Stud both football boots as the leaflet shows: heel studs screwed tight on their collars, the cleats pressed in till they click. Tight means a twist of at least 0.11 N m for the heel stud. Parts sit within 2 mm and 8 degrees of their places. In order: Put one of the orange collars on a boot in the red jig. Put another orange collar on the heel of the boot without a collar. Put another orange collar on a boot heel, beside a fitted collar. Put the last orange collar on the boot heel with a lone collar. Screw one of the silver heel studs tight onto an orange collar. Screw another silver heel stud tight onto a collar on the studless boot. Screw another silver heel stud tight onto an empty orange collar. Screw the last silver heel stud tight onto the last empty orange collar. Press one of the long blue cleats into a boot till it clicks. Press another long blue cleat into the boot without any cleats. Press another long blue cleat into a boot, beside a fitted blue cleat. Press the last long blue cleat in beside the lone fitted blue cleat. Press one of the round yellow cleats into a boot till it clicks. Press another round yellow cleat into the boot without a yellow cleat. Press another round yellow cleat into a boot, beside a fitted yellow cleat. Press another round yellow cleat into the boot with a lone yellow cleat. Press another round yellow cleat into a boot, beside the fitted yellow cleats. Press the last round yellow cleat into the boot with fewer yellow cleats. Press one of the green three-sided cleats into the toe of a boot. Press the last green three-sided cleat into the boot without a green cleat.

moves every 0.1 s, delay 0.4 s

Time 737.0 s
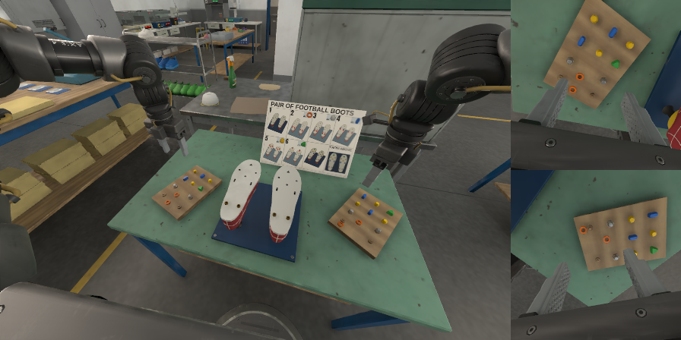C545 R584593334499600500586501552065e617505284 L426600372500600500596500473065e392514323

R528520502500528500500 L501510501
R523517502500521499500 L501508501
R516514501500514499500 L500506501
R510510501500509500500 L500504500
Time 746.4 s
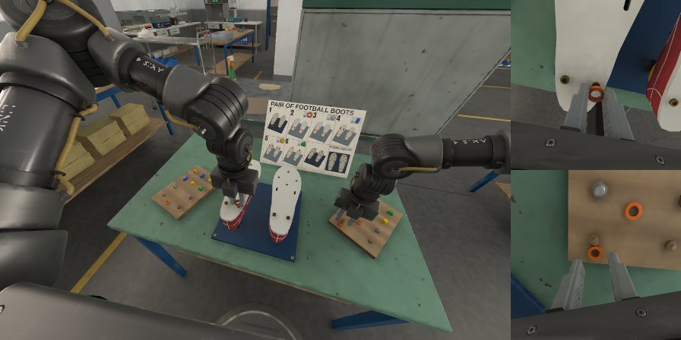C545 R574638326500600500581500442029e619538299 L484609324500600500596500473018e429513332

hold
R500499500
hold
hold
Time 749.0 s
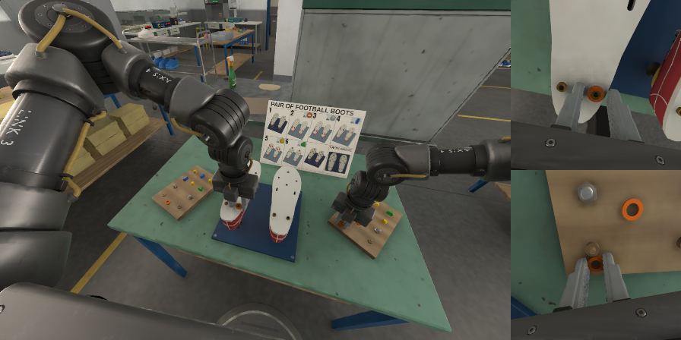C545 R574645326500600500576500435018e619543301 L484612324500600500596500473029e430516334

R494456499 L483469505
R487448497e493462494 L466477511e460485486
R478446496 L451492516e449496488
R470447495 L444505518
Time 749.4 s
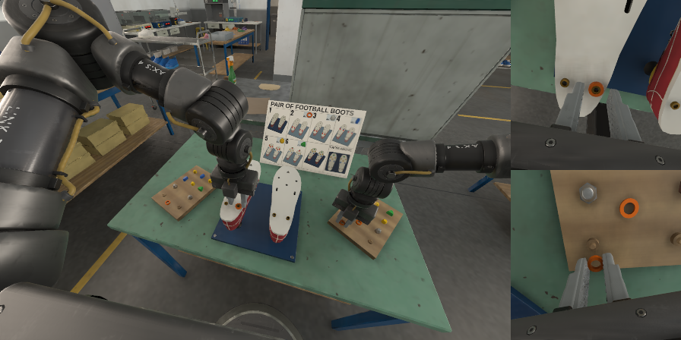C545 R574639326500600500576500435018e619539299 L483606324500600500596500473029e427511331

R463452495 L444514518
R457458494 L447519518
R452465492 L449522518
R447473491500500500500 L449525517e458522490
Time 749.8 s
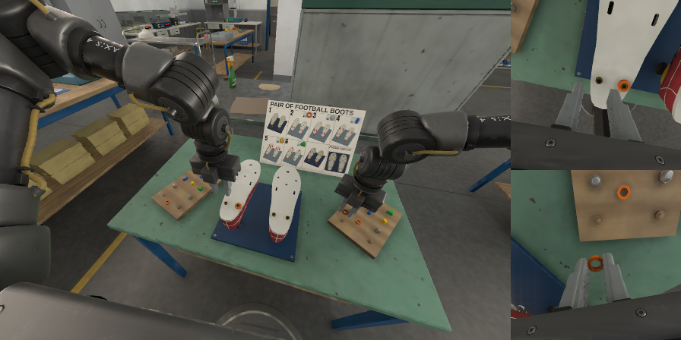C545 R567618325500600500576500435018e616524298 L468601330500600500596500473029e410509327

R443481491 L449527517e459521488
R441488491 L449528517
R442495490e449492515 L451529516
R444501490e448496514 L453530516
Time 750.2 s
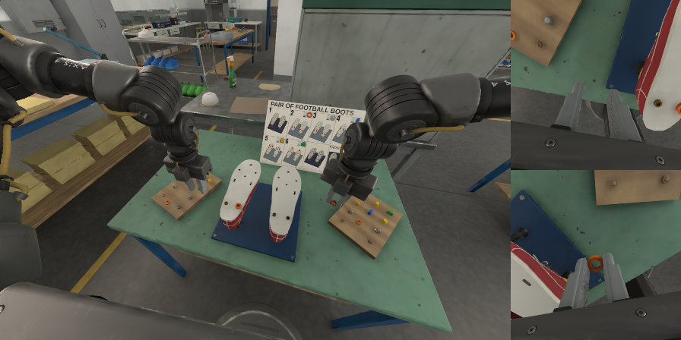C545 R549604322500600500576500435018e602514301 L447609337500600500596500473029e391517324

R449505492e452501512 L455531515
R456507493e459505510 L457532515
R466507495 L462531513
R476506496 L469528511e483526492
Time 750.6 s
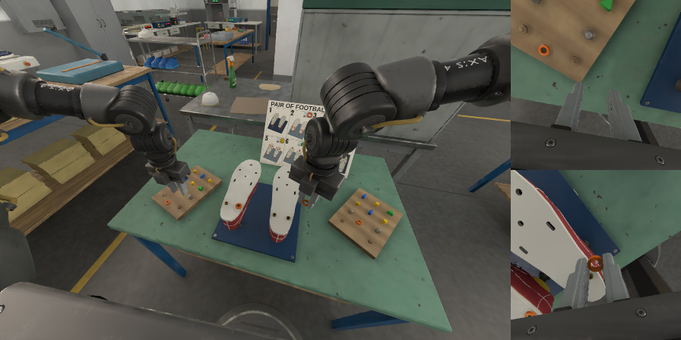C545 R526601318500600500576500435018e583510307 L429620343500600499596499473029e378527319

R485505497 L478523507e487522494
R491503498 L486518505e492517497
L492512503
L496508501
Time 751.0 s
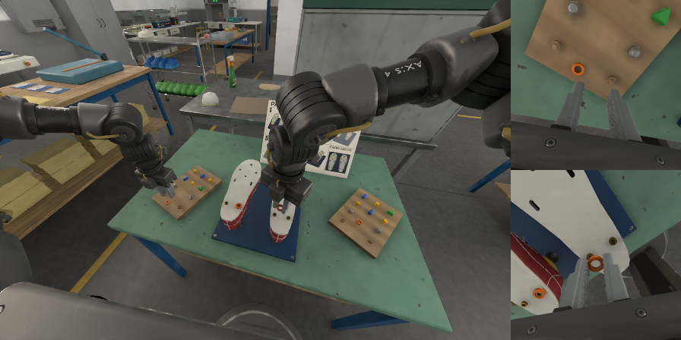C545 R512604316500600500576500435018e569512310 L414632348500600500596499473029e370536315

R500500500 L499504500
hold
hold
hold
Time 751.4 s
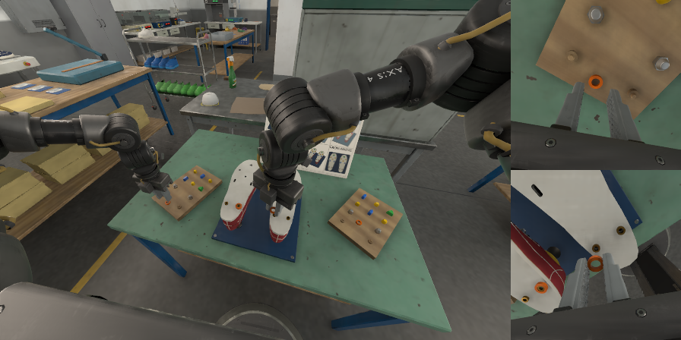C545 R509605316500600500576500435018e567513311 L409638350500600500596500473029e368541315

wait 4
R502505501 L501505500
R504511502 L501510500
R505515502 L501513500
R503514502 L501512501
R501511501 L501511500e499511501
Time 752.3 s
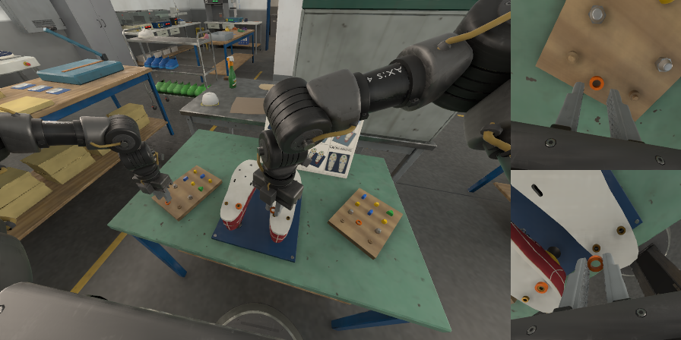C545 R509605316500600500576500435018e567513311 L409638350500600500596500473029e368542315

R500508500 L500508500e500512501
R500506500 L500506499
R501504500 L500503500
hold
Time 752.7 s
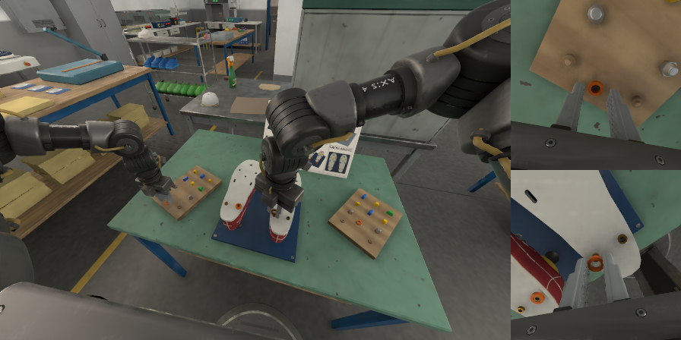C545 R511610316500600500576500435018e567517312 L409643350500600500596500473029e368545316

hold
R500500499 L500500500
hold
hold
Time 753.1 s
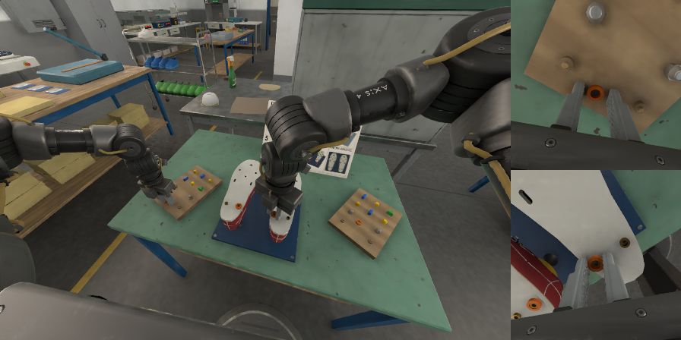C545 R511612317500600500576500435018e567518313 L410645350500600500596500473029e368547316

R500500500500500500511 L500500500500500500471
hold
hold
hold
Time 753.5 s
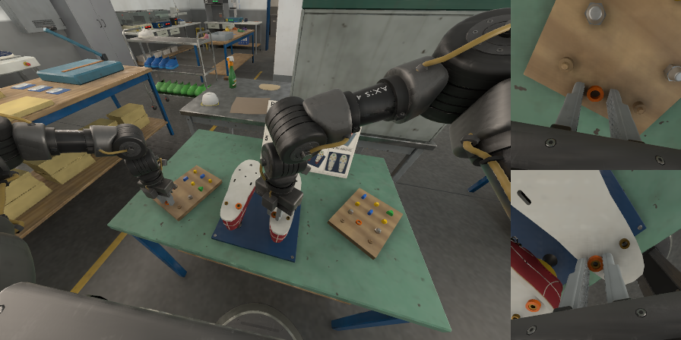C545 R511612317500600500576500435018e567518313 L410645350500600500596500473029e368547316

hold
hold
R500496500 L500496500
R500490500 L500489500
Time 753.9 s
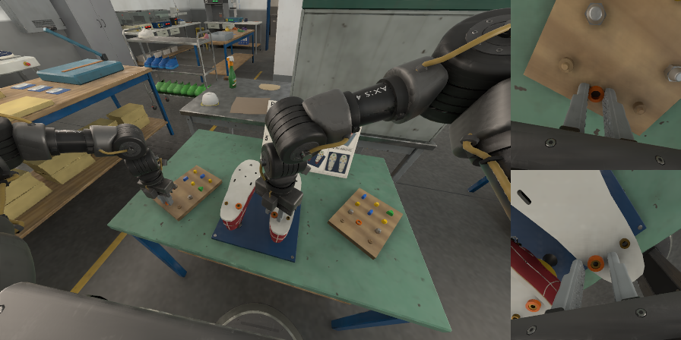C545 R511612317500600500576500435029e567518313 L409645350500600500596500473018e368547316

R504481500 L501479499
R510474501500499500500 L503469498
R524475503500497500500 L510460496
R541485505500495500500 L520453493
R555498507500493500500e549496488 L531452489e514467504
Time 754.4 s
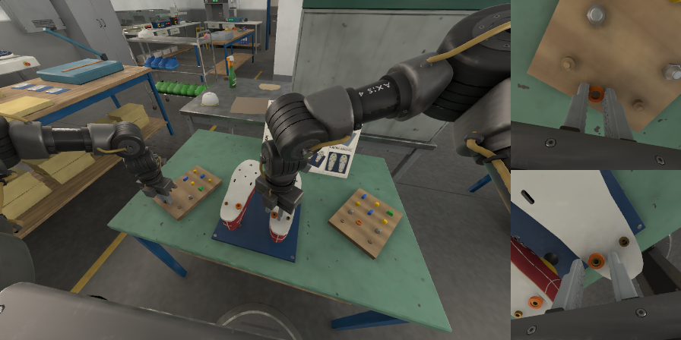C545 R511609317500600500576500435029e568516312 L410642350500600500596500473018e368545315

R560507509500492500500e551502488 L538455486e521461507
R559511509500491500500e550507487 L543460484e525463510
R557514507500490500500e548511487 L546464483e529468512
R555517507500490500500 L548469482e534465512
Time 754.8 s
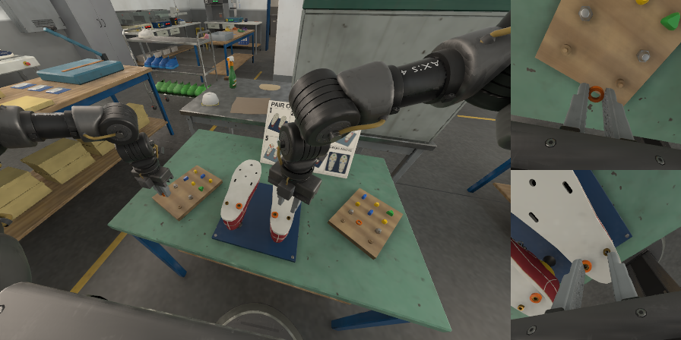C545 R525603318500600500580500439029e582511308 L416625348501600501596500473018e369536315

R555519508500490500500 L551473481e539466513
R555521508500490500500 L553478481e542472514
R555523508500490499500 L556483480e545477515
R553525507500490499500 L554488480
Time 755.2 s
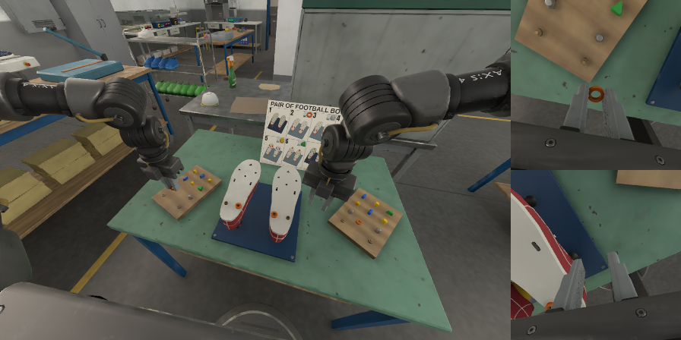C545 R547608321500600500587500450029e601515302 L433611341500600501596500473018e380522319

R551527507500491499500 L552493480
R549530506500492500500 L548498482
R546532507501493500500 L542501485
R539532506501495500500 L533503488
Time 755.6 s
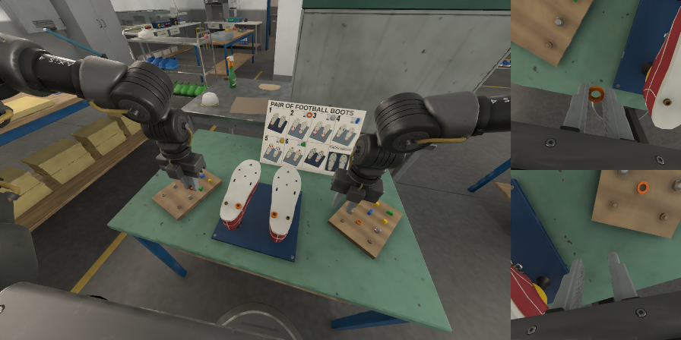C545 R567616325500600500593500462029e616522296 L453603334500600500596501473018e397512324

R530530504501497499500 L523504491
R519526503500498499500e507514498 L515503494
R510520502 L508502497
R505515501 L504501499
